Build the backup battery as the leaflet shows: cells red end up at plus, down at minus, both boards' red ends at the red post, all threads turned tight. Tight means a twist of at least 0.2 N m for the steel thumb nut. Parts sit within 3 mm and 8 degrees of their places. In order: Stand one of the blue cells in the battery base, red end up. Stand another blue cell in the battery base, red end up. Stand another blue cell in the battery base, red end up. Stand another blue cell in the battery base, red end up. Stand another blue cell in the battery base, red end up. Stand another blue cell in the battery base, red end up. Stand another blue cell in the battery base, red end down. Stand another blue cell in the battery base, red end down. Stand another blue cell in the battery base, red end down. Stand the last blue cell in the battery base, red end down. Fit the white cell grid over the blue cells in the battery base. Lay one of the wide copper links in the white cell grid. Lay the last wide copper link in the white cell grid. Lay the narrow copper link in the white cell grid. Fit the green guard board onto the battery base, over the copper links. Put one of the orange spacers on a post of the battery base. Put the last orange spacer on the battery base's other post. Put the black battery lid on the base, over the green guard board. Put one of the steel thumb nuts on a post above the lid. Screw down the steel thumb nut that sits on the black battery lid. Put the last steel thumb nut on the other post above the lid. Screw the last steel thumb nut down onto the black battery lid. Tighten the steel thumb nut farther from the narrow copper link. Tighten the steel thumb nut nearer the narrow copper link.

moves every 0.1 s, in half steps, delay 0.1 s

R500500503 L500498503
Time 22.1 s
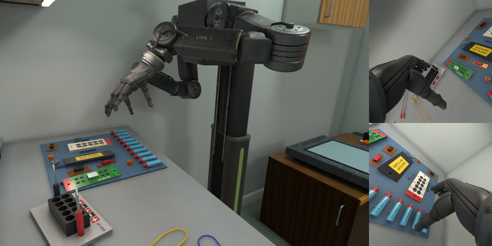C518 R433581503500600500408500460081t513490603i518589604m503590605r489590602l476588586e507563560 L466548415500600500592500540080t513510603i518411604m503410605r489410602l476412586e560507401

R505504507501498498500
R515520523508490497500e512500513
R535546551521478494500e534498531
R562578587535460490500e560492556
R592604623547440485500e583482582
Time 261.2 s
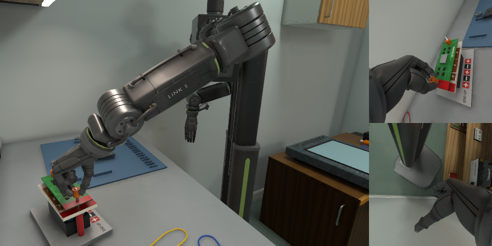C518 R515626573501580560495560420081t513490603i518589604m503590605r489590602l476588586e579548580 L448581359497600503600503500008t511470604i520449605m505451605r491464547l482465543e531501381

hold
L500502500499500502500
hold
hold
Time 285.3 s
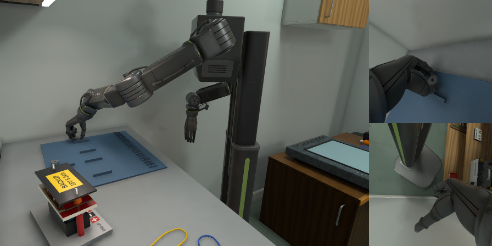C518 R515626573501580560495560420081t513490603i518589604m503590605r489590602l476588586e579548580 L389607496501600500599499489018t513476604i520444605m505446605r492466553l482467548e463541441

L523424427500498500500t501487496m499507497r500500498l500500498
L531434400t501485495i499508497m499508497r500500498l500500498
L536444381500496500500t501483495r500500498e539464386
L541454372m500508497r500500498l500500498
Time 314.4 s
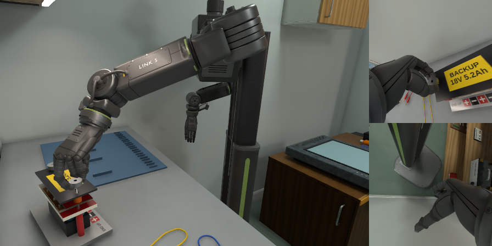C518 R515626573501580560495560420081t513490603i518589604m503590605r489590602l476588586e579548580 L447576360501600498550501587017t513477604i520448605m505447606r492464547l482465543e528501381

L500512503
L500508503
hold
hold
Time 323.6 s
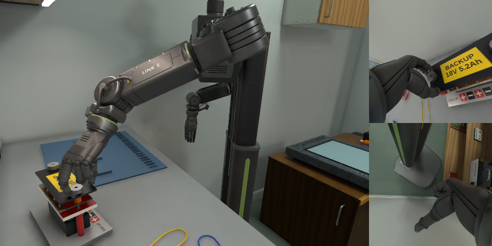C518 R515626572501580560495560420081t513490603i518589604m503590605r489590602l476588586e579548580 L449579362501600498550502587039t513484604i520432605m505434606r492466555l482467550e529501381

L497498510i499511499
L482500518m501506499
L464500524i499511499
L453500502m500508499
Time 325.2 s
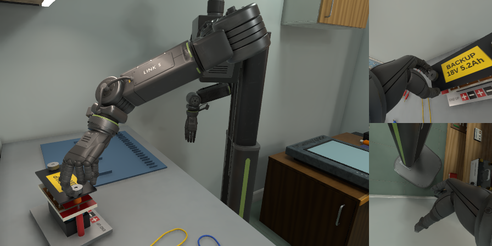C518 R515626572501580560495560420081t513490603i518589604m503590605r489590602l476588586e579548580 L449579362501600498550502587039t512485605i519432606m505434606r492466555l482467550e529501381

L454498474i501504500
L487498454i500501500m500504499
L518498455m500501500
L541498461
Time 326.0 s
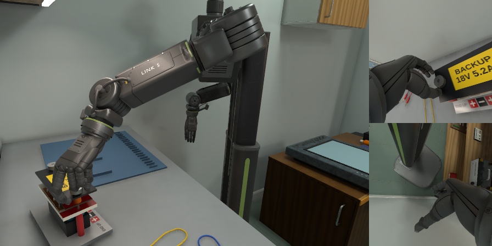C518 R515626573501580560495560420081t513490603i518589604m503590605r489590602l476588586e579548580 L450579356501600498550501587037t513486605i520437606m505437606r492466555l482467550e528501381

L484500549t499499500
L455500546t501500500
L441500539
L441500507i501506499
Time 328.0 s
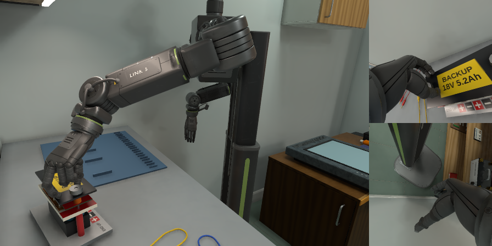C518 R515626573501580560495560420081t513490603i518589604m503590605r489590602l476588586e579548580 L442580360501600498550501587035t513485604i520437605m505437605r492466555l482467550e524506381

L553496472
L558498500t495497500
L552498529t493494500
L519500548t497496500
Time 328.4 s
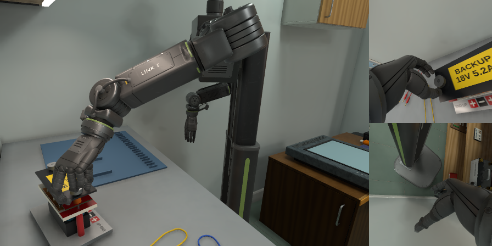C518 R515626573501580560495560420081t513490603i518589604m503590605r489590602l476588586e579548580 L450580356501600498550501587037t513486605i520437605m505437605r492466555l482467550e528501381

L485500551t500499500
L455500546
L441500539
L441500507i501507500
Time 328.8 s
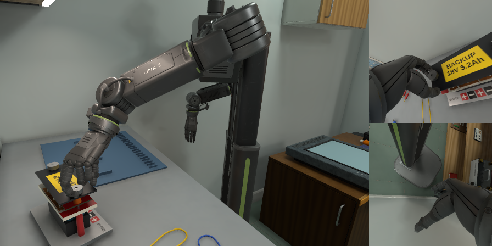C518 R515626572501580560495560420081t513490603i518589604m503590605r489590602l476588586e579548580 L450580362501600498550502587038t512484605i519431605m505437605r492466555l482467550e529501381

L453500475
L484498454i500501500
L518498452
L542496460i500499500
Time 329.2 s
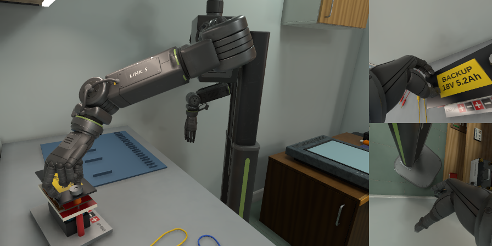C518 R515626573501580560495560420081t513490603i518589604m503590605r489590602l476588586e579548580 L442580359501600498550501587035t513484605i520438605m505436605r492466555l482467550e524506381

L553496472
L560498501t493498500
L555498528t491496500
L523500546t494496499
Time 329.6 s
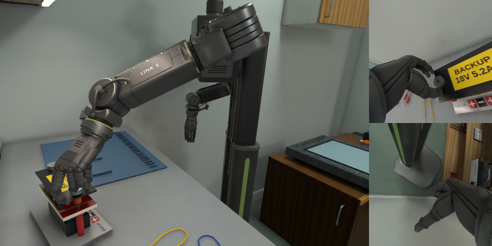C518 R515626573501580560495560420081t513490603i518589604m503590605r489590602l476588586e579548580 L449579356501600498550501587039t516488605i520437605m505437605r492466555l482467550e528501381

L484500549t499499499
L454500545
L439500537t501500500
L441500507i501506499
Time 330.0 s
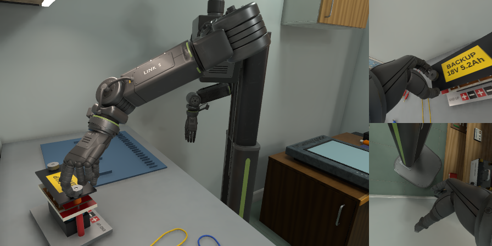C518 R515626572501580560495560420081t513490603i518589604m503590605r489590602l476588586e579548580 L449580362501600498550502587039t512485604i520432606m505435606r492466555l482467550e529501381

L451498477i500505499
L485496456t501500500i500501500m501504499
L516498453m500501500
L542498460
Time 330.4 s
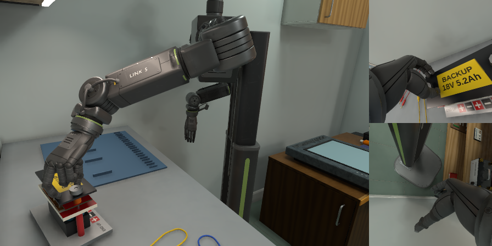C518 R515626573501580560495560420081t513490603i518589604m503590605r489590602l476588586e579548580 L442580359501600498550501587035t512484604i520437605m506437605r492466555l482467550e524506381

L553496472
L558496500t495497500
L555498528t491494500
L522500548t496496500
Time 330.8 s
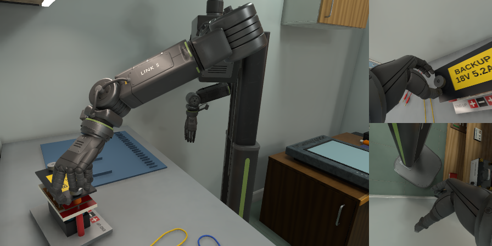C518 R515626573501580560495560420081t513490603i518589604m503590605r489590602l476588586e579548580 L450579356501600498550501587037t514486604i520437605m505437605r492466555l482467550e528501381

L488500548t499499500
L474500536
Lt501501500
Li501506500
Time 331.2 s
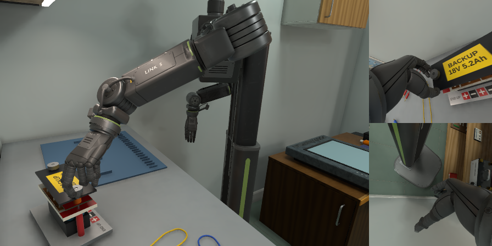C518 R515626572501580560495560420081t513490603i518589604m503590605r489590602l476588586e579548580 L451580361501600498549502587037t512484604i519432606m505437605r492466555l482467550e529500381

L494498510i500508500
Li500508499
Li500509499
L487498512i500510499m501503499
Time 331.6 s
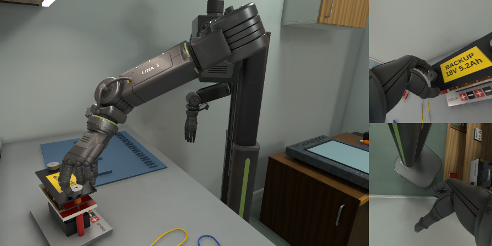C518 R515626572501580560495560420081t513490603i518589604m503590605r489590602l476588586e579548580 L450580362501600498549501587039t512485604i520431606m504435606r492466555l482467550e528501381

L468498525i500511499
L453500515i499512498
L449500488m502506499
L469498460i500499500m501508499
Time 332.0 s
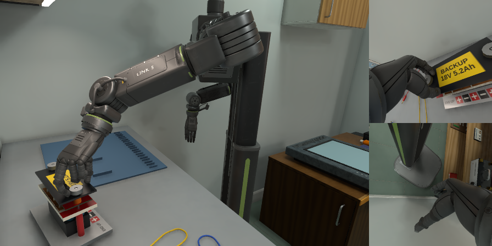C518 R515626573501580560495560420081t513490603i518589604m503590605r489590602l476588586e579548580 L445580364501600498550501587034t512485604i520442604m505434605r492466555l482467550e526503381

L503498450i500494501m500502500
L531498455m500499500
L550496464i500496501
L556496487
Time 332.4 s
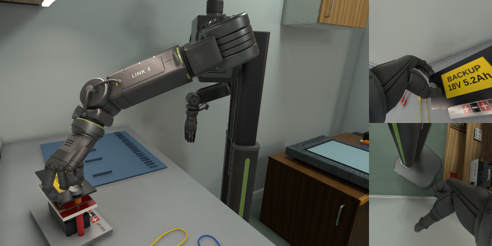C518 R515626573501580560495560420081t513490603i518589604m503590605r489590602l476588586e579548580 L444580357501600499550501586037t517488605i520438605m506438605r492466555l482467550e525505381

L559496517t493495499e537462500
L539498541t494493499m499499500
L502500549t498498500
L467500548t501500500
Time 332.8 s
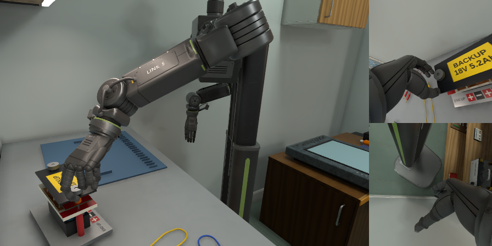C518 R515626572501580560495560420081t513490603i518589604m503590605r489590602l476588586e579549580 L453580359501600498550502587035t511484604i520436606m505437605r492466555l482467550e530499381

L445500543
L440500533i501505499
L451500511i501506499
L478498489m501506499
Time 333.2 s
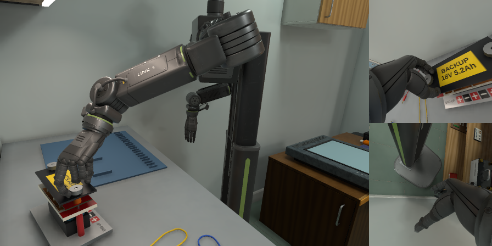C518 R515626572501580560495560420081t513490603i518589604m503590605r489590602l476588586e579549580 L445580364501600498550501587037t513485604i520436605m505433605r492466555l482467550e526504381

L513496472i500500501m501503500
L532496469500496500500i500499500m500501500
L529496478500486500500
L515496492500482500500
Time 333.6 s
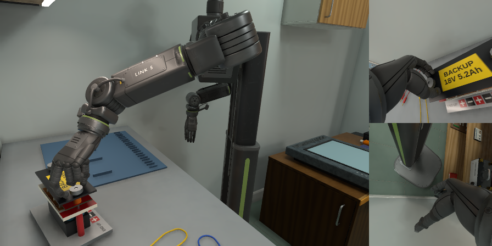C518 R515626573501580560495560420081t513490603i518589604m503590605r489590602l476588586e579549580 L446580360501600498549501587035t513485604i520437605m505437605r492466555l482467550e526504381

hold
hold
hold
hold
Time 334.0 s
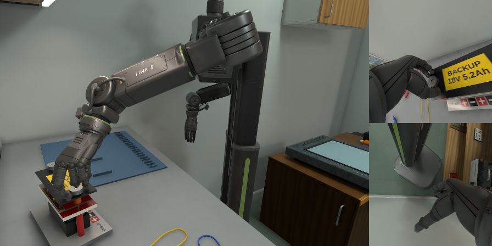C518 R515626573501580560495560420081t513490603i518589604m503590605r489590602l476588586e579549580 L447579360501600498543501590035t513485604i520436605m505437605r492466555l482467550e526504381

hold
L502498501
hold
L502498501
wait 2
L501500498510500495500t500496500i500504500m500504500
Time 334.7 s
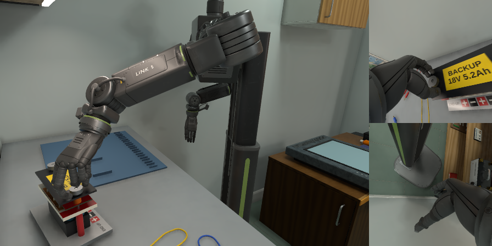C518 R515626573501580560495560420081t513490603i518589604m503590605r489590602l476588586e579549580 L447579359501600498543501590035t513485604i520436605m505437605r492466555l482467550e526504381

L501502498519500490500
L498502499519500490500t500496500i500504500m500504500
L500500500t500496500i500504500m500504500
Lm500504500
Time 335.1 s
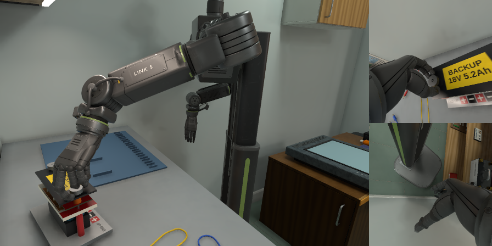C518 R515626573501580560495560420081t513490603i518589604m503590605r489590602l476588586e579549580 L448580359504600504543494590029t513482604i520440605m505440605r492466555l482467550e525504381

Lt500497500i500504500m500504500
L500500503t500497500i500504500m500504500
Lt500496500i500504500m500504500
Lt500501500i500504500m500505500
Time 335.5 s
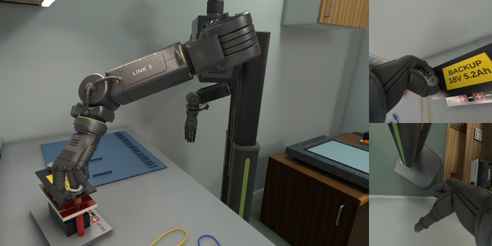C518 R515626573501580560495560420081t513490603i518589604m503590605r489590602l476588586e579549580 L448580359506600508543491590021t513478604i520444605m505445605r492466555l482467550e525504381

L500500503500502500500t500496499i499501500m500502499
L500500503500512500500t501484496i498506498m500506497r500500498l500500498
L500500503500526500500t502473490i498511496m500511494
L500500503500536500500t503471489i498513496m500513494r500500498
L500500503500542500500t503472488i498514495m500514494r500500498l501500498
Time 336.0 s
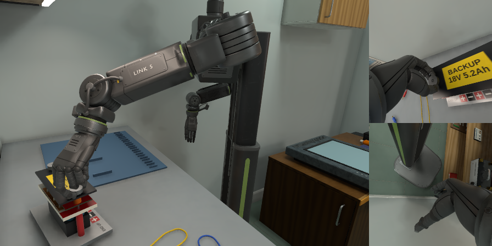C518 R515626573501580560495560420081t513490603i518589604m503590605r489590602l476588586e579549580 L448580359506600507547491588017t513476604i520445605m505447605r492466554l482467549e526504381

L499500502500544500500r500500498
L497500503500542500500i499515495r500500498l501500498
L497498503500530500500t500473488m499512494r499500498l500500498
L498498506500518500500
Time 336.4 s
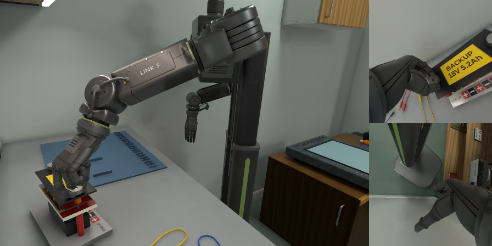C518 R515626573501580560495560420081t513490603i518589604m503590605r489590602l476588586e579549580 L448580359508600505566491574016t517476604i519445605m506449604r492466552l483467547e528501381

Lt497473488m499511495r500500498l500500498
hold
Lr500499498l500499498
hold
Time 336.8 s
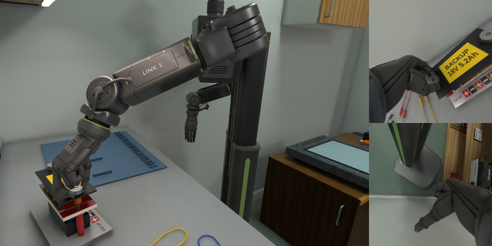C518 R515626573501580560495560420081t513490603i518589604m503590605r489590602l476588586e579549580 L448580359508600505572491569016t516476604i520445605m505449605r492466549l482467545e529501381

L498500506500506500500
L496500505500518500500
L496500505500530500500t497473488r500499499l500499500
L496500505500536500500
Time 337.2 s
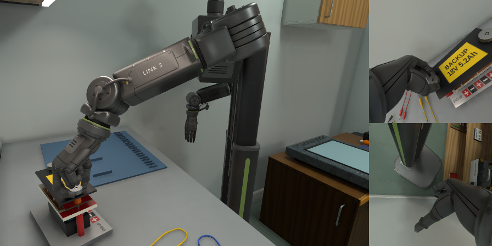C518 R515626573501580560495560420081t513490603i518589604m503590605r489590602l476588586e579549580 L448580359508600504574491567016t516476604i520445605m505449605r492465548l482466543e529501381

L496500505500532500500
hold
hold
Lt496473488m499510495l500499499
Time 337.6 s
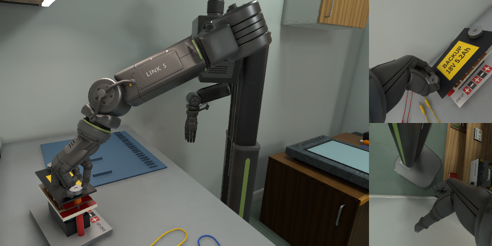C518 R515626573501580560495560420081t513490603i518589604m503590605r489590602l476588586e579549580 L448580359509600503584491554016t516476604i520445605m505449605r492464548l482465543e529500381

hold
hold
L498500506501512498500
L499500504501522498500
